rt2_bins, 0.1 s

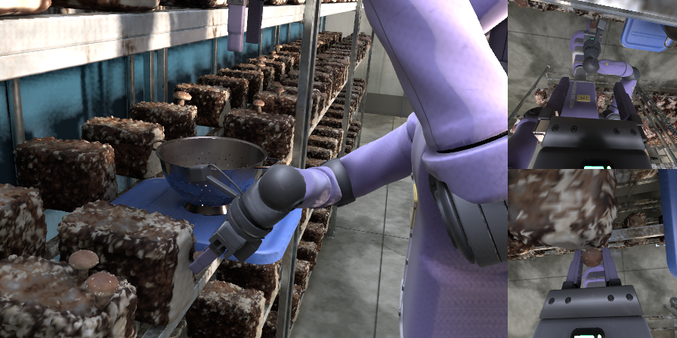R 384 -54 1187, 64 0 -77, -1 -100 0, 28. L 332 -39 1522, 3 -5 -100, 1 -100 5, 68. Camera 147 588 1578, 24 -91 -33, -96 -27 6

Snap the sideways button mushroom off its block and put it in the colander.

0 127 128 128 128 128 128 159 128 128 128 128 128 128 0
